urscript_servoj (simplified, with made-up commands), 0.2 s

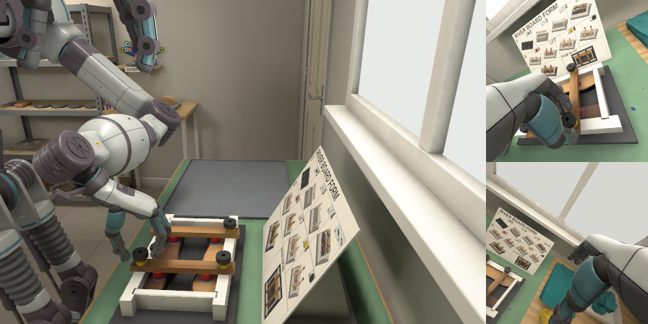R joints 74 94 -43 125 -96 76 -146, 496 -462 534, 0 0 -100, 100 0 0, 119, tips 21 -14 152, 30 130 154, 6 130 155. L joints 59 -1 -90 103 16 -115 110, 438 -250 109, 0 0 -100, -94 -35 0, 41, tips 23 -27 153, 34 -88 154, 9 -88 155. Torso joints 560. Base. Camera 699 -873 561, -5 93 -36, 100 5 -1
right: servoj([1.2885, 1.6420, -0.7512, 2.1893, -1.6745, 1.3185, -2.5501])
right: rq_move(0)
right: set_thumb([0.021, -0.014, 0.152])
right: set_index([0.030, 0.130, 0.154])
right: set_middle([0.006, 0.130, 0.155])
left: servoj([1.0281, -0.0166, -1.5683, 1.7962, 0.2819, -2.0128, 1.9281])
left: rq_move(167)
left: set_thumb([0.023, -0.027, 0.153])
left: set_index([0.034, -0.088, 0.154])
left: set_middle([0.009, -0.088, 0.155])
set_torso([0.560])
set_base([0.000, 0.000, 0.0000])

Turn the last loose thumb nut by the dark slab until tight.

right: servoj([1.2851, 1.6437, -0.7552, 2.1873, -1.6749, 1.3138, -2.5525])
left: servoj([1.0283, -0.0220, -1.5700, 1.7871, 0.2932, -2.0141, 1.9244])
left: rq_move(166)
left: set_thumb([0.021, -0.027, 0.153])
left: set_index([0.034, -0.087, 0.154])
set_base([0.000, 0.000, 0.0003])
